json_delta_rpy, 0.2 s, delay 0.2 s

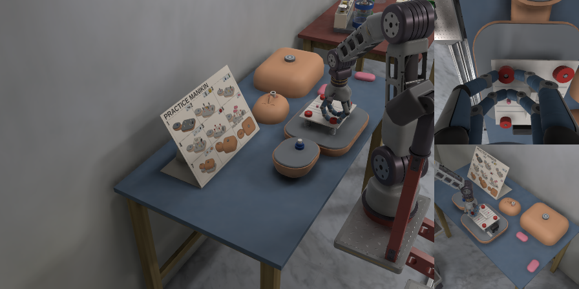R 610 -254 119, 0 -6 -100, 100 2 0, 22, tips 18 -20 146, 18 19 146, -18 5 141, -18 -5 141. Base. Camera 129 1196 1108, 47 -65 -60, -83 -55 -5

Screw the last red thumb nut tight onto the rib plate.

{"arm": {"position": {"x": -5.0, "y": 4.9, "z": 0.0}, "rotation": {"roll": 0.1, "pitch": -0.4, "yaw": -24.0}, "grip": 0.06}}
